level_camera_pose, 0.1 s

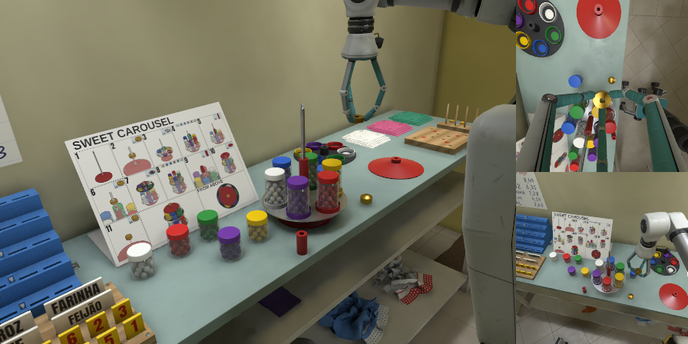R 234 292 959, 0 100 0, 23 0 -97, 29, tips 0 -21 198, 19 11 199, -18 11 199. Base. Camera 527, -3 41 91, 100 6 0
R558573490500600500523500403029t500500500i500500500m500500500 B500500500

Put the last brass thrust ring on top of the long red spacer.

R546563483500600500523500403014t500512496i483492494m518490493
